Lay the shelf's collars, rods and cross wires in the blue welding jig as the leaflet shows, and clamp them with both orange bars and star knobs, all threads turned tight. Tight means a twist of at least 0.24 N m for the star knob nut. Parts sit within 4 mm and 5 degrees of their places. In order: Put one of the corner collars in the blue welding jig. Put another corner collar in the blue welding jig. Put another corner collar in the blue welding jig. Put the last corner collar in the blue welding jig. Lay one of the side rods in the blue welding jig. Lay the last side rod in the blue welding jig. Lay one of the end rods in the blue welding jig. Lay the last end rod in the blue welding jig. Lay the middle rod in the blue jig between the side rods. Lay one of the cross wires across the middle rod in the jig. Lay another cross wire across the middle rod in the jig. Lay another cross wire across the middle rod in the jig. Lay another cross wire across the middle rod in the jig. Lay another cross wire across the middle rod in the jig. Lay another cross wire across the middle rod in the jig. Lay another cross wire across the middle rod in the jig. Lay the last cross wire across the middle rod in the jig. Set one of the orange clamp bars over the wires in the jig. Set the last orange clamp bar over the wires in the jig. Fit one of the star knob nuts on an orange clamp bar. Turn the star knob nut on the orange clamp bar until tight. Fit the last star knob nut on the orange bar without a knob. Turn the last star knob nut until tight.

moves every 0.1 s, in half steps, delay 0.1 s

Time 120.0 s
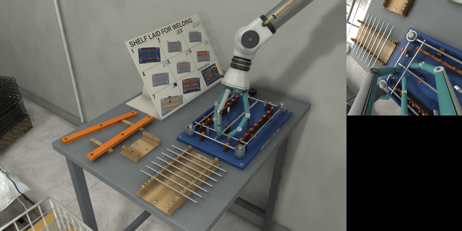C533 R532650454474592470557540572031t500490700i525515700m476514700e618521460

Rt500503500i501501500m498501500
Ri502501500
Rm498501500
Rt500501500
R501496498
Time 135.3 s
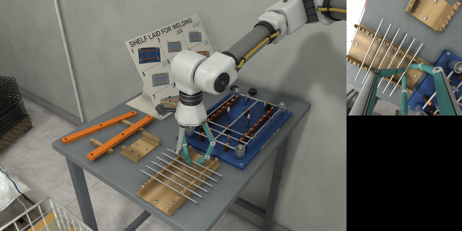C533 R506655427500600500563500577020t500498697i520512700m480512700e587552461

Ri497497499
Ri497496499m503496499
Rm503495499
Ri497496499
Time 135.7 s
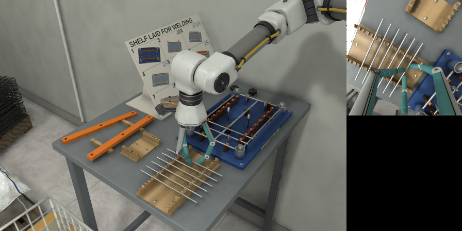C533 R506655427500600500563500577018t500498697i519511700m482511700e587552461

R503494497i497496499
R503482497
R502466499
R505442503
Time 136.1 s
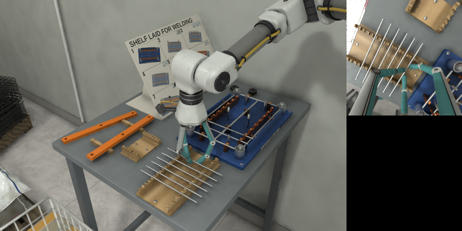C533 R506653427500600500563500577017t500497697i518511700m482511700e587551461

R511428510498498501500
R526424526495500503500
R541434547491500506500
R563450575488500509500
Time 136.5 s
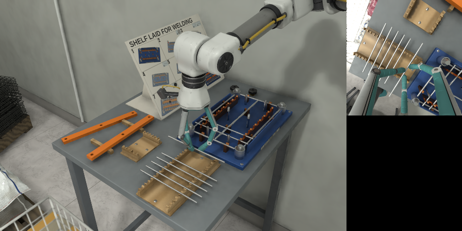C533 R509641431498600498563503577017t500497697i518511700m482511700e594541462

R581468595486500510500e597372493
R591480613483500513500e603378483
R598490623479500516500
R602494628478500518500
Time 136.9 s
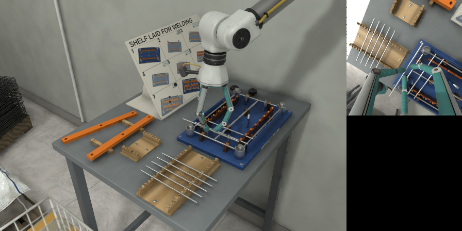C533 R523638448491599488562515577017t500497697i518511700m482511700e610519460

R604496628478500518500
R601498626479500516500
R600502621481500515500
R587516605485500512500e540534502
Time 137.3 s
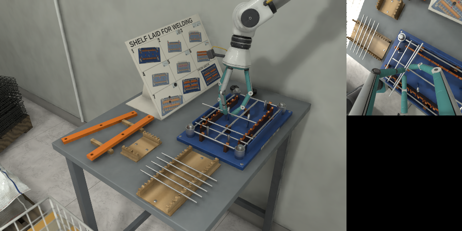C533 R540637469480595476560531574017t500497697i518511700m482511700e623513456

R571530583488500509500e521548509
R547542554493500506500
R527546530495498503500
R511534510
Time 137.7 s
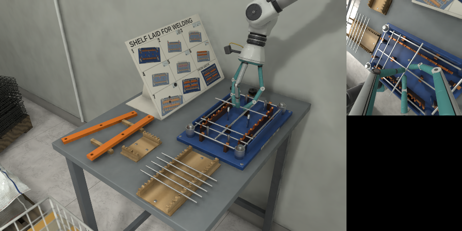C533 R550644481475592470558539571017t500497697i518511700m482511700e626519458

R504516501
R501502498502500499500
hold
hold
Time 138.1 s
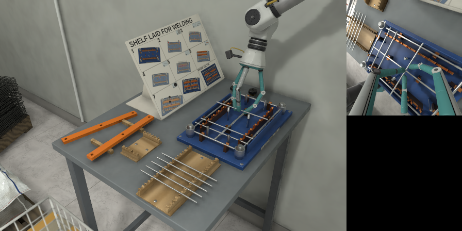C533 R550646481476592470558539572017t500497697i518511700m482511700e625520458

R498502494
R498508492501502502500
R500514492
R501514496
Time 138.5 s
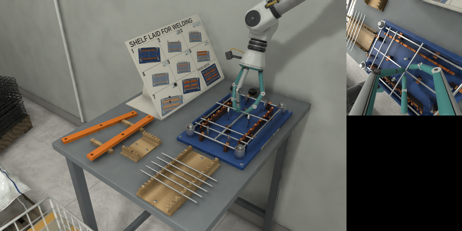C533 R550648481475592470558539571017t500497697i518511700m482511700e625521458

R501512498
R499506498
R499502498
hold
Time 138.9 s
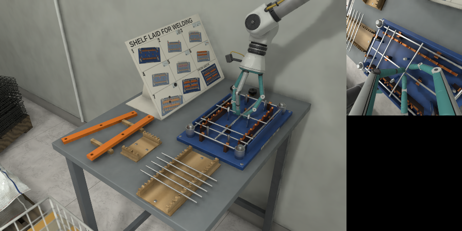C533 R550650481475592470558539571017t500497697i518511700m482511700e624522458

R501498498
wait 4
R499496496
hold
hold
hold
Rt500495502i502501500m498501500
hold
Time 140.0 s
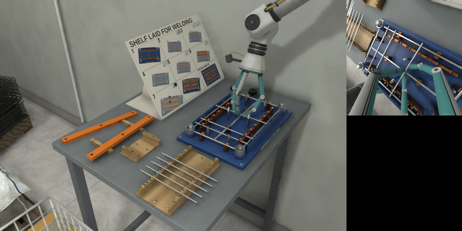C533 R550650481475592470558539571017t500497697i518511700m482511700e624522459

hold
Rt500495502i502501500m498501500
Rt500497501i502501500m498501500
Ri503501500m497501500
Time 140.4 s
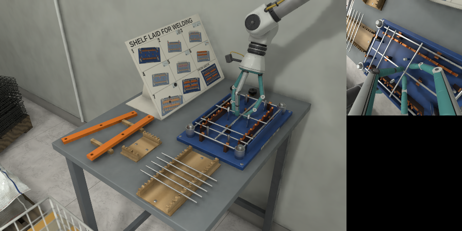C533 R550650481475592470558539571026t500491700i521512700m479512700e624522459

Ri503501500m497501500
Ri503502500m497501500
Rm497502500
Ri502502500
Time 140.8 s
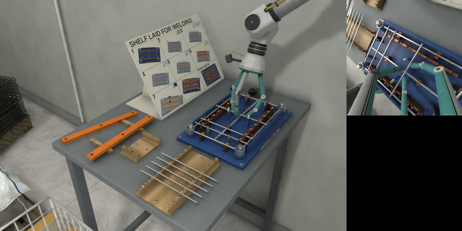C533 R550650481475592470558539571031t500490700i524514700m476514700e624522459

hold
Rt500502500i502501500m499500500
R501498498t500503500
R502496499
R507480504
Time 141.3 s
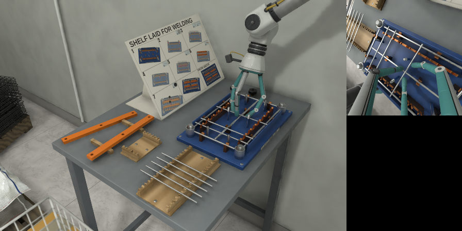C533 R550650481475592470558539571033t500492700i527516700m474515700e624522459

R510462508502500499500t500501500
R504448499503500497500
R491444480505500497500
R465452447507500494500
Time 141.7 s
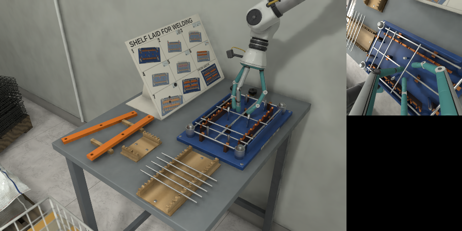C533 R551644481475593471559538572033t500494700i527516700m474515700e627518457

R441464418510500491500
R420478391513498488500
R407488375515500488500e442492509
R401494365517500485500
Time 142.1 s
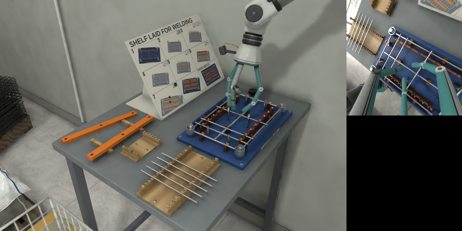C533 R541638468481595477560530574032t500494700i527516700m474515700e621512456

R400496363519500485500
R400498363519500485500
R401498365519500487500
R401502367517502487500
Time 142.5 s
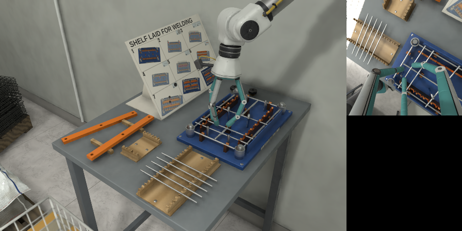C533 R524638446491599488562516577033t500494700i527516700m474515700e607520460

R405506372517502487500
R417520389514502490500
R435534410511500493500
R460544440507500496500
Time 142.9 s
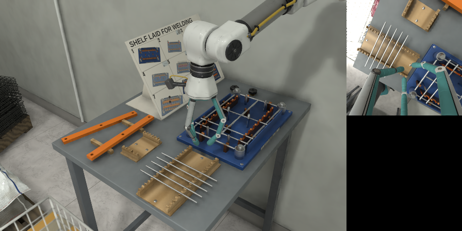C533 R508641427498600497563504577033t500494700i527516700m474515700e590546462

R478548464505500497500
R492534484
hold
hold
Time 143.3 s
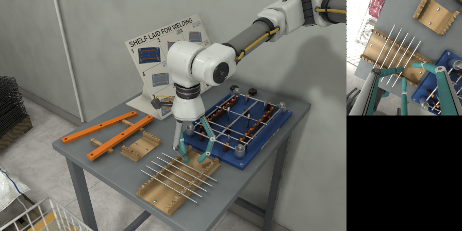C533 R504648421500600500563500577033t500494700i527516700m474515700e584555460

hold
hold
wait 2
R504498499
hold
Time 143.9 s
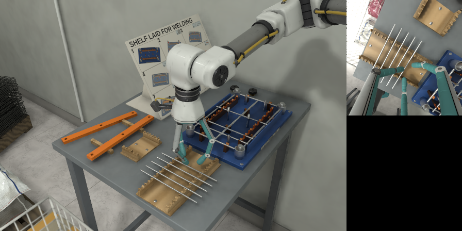C533 R504648421500600500563500577033t500494700i527516700m474515700e585555460

hold
hold
R501506498
R502516499
R501526498
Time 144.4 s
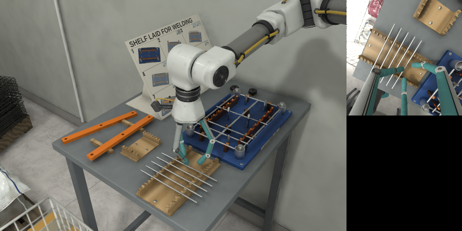C533 R504650421500600500563500577033t500494700i527516700m474515700e585556460

R501528498502500501500
R501522498
R501516498
hold
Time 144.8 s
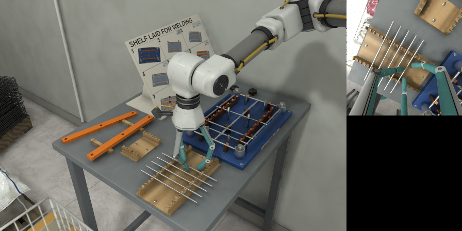C533 R504654421500600501563500578033t500494700i527516700m474515700e584558459

hold
hold
hold
Rt500505498i497498500m503498500
hold
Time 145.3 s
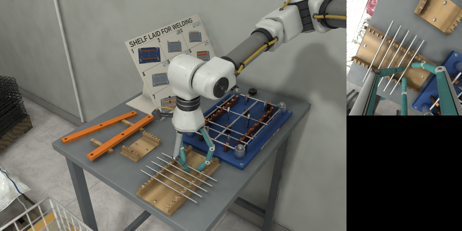C533 R504655421500600501563500577031t500495699i526516700m474515700e584558459

Rt500505498m503498500
Rt500505498i497498500m503498500
R504498499m503498500
Rt500505498i497498500m503498500
